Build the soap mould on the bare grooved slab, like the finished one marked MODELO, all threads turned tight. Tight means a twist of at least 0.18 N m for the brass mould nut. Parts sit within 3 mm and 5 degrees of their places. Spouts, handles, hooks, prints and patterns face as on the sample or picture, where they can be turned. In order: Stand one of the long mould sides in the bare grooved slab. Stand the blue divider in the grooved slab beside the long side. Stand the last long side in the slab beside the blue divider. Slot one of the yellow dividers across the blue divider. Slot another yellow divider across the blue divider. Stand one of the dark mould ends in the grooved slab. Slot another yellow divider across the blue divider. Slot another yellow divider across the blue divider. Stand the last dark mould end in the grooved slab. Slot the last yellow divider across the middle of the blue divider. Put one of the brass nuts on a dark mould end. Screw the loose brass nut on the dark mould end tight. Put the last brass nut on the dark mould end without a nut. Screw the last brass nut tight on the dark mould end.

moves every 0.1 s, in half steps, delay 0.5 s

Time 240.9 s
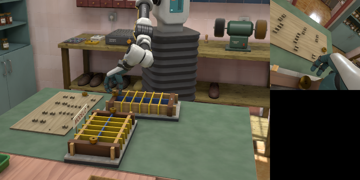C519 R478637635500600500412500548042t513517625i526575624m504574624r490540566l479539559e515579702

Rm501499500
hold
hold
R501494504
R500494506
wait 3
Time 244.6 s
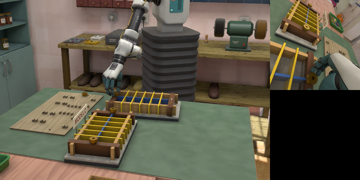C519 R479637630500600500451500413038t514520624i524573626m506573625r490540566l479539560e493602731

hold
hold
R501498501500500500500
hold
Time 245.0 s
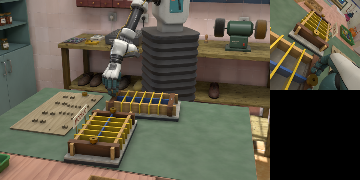C519 R479637630500600500473500404038t514520624i524573626m506573625r490540566l479539560e488600733

Rt501504500i500494499m500496500
Ri500494499
Ri500495500m500496500
Rt500504500i500496500m500496500
Rm500496500
Rt500504500i500498500m500496500
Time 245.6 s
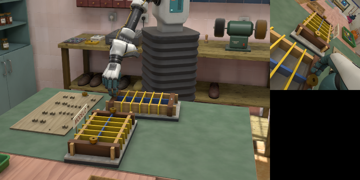C519 R479637629500600500475500403038t514520624i524573626m506573625r490540566l479539560e487600733

R501496504t500504500i500501500m500496500
Rt500504500m500501500
Rt500501500i499499500m500499500
Rt501515496i498490498m500492497r500500498l500500499
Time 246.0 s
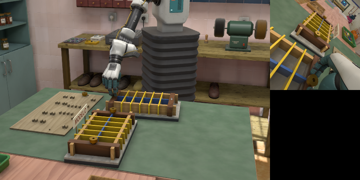C519 R479637629500600500475500403029t515524624i524568625m506568625r490540566l479539560e487600733

Rt503530488i497481495m499483493r500500497l500500497
Rt504534484i498479493m499481491l501500497
Rt504532485i498481493m500483492r500500497
Rt503527489i498484494m501487494r500500497l501501497
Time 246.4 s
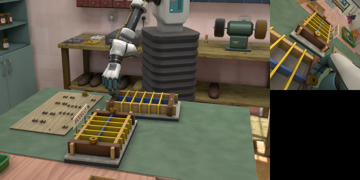C519 R479637629500600500475500403024t515528624i524568625m506566626r490540566l479539560e487600733

hold
Rt503528488i496483494m499486494r500500497
Rt502527489i496484495m499487495r500500497l500500498
Rl500500498
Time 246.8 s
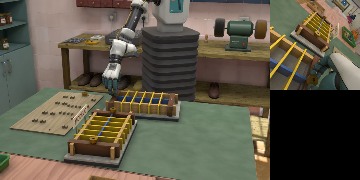C519 R479637630500600500475500403019t515531624i525566625m505564624r490540563l479539557e487600733

Rr500501497l500500498
R501496501500506500500
R501496501500518500500
R501496501500528500500r499501499l500501499
R501496501500532500500t504529488i497483494m500486494
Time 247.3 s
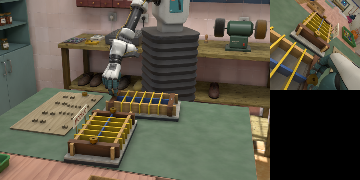C519 R479637630500600500475500403019t515531624i525566625m505564625r491540560l479540554e487600733

R500496503500532500500t506533485i497481493m500484492r499501499
R501496501500532500500t508536482i497479492m500482491r500502499l500501499
R500494503501532501500t509538481i497478491m500481490
R501494501501532501500t510538481
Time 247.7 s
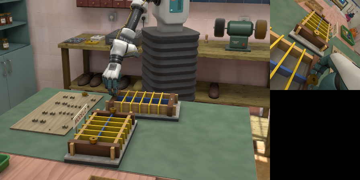C519 R479637630500600500469500405019t514531624i524566625m505564625r491541557l479540552e488600733

R501494501500532500500t511537481
R501494504499532501500t513538480i496481492
R501494504499532501500
R500494503500532500500t516537481m499480490
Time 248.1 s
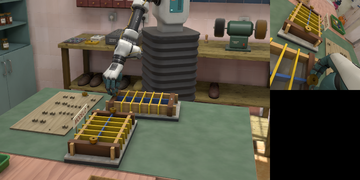C519 R479637629501600500449500414018t511531623i524565625m505564625r490542556l478541551e493601731

R500494503500528500500
R503494503500520500500t518537481i495480492
R504494501500512500500
R504494501500510500500t519536481i494478491
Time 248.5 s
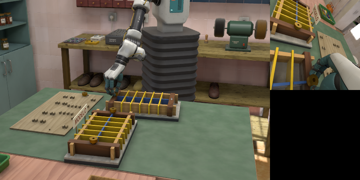C519 R479637629500600500431500428017t508532623i525563624m506564625r490543556l478542551e499601728

R504494501500512500500
R506494500500512500500t520537480
R509490494499510499500t518532482i498476490m498490495
R507492493500510500500t516534482i498471489m499494499
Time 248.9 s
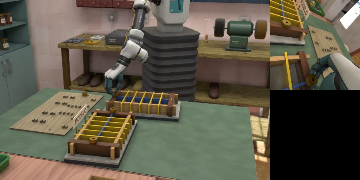C519 R478637630500600499418500442015t507533622i526564625m508563624r490543556l478542551e503600725

R510490490499510499500t511529485
R507496496500510500500t500519490i499482493m500495499
R506500497500508500500t499519489i498479492m500496499
R504500499500508500500t494488508i502499501m501508509r500497510l501497509
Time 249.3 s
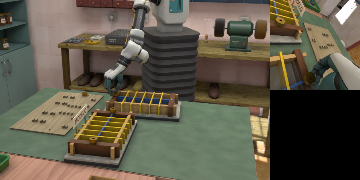C519 R478637631500600500414500449004t511538621i522566625m506549618r490543556l478542551e504600724

R504498499500514497500i502498501m501508509
R504500501500522497500t496490506i503496500r500498509
R506498500500528500500t497494503i501494500
R506498500500530500500i500494500
